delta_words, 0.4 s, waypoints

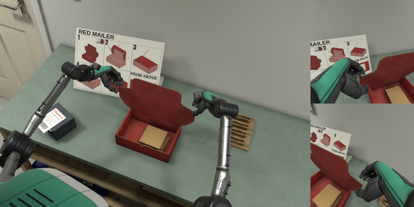R 181 1043 814, -44 89 13, 23 -3 97, 30, tips 15 24 125, 21 69 126, 4 69 125, -13 70 122, -28 71 110. L -129 1053 931, 57 80 -20, -33 0 -94, 30, tips 15 -24 124, 21 -69 125, 4 -69 125, -12 -70 122, -27 -72 109. Base. Camera 1280, 2 78 63, 100 -3 0

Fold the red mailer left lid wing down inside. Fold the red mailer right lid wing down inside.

R left 3 down 2 away 12 tipaway 1 cw 8 tipleft 8 open 1t500500500i500500500m500500500r500500500l500500500 L right 7 up 1 away 9 tipaway 1 cw 2 tipleft 3 close 1t500501500i500501500m500500500r500500500l500500500 B500500500
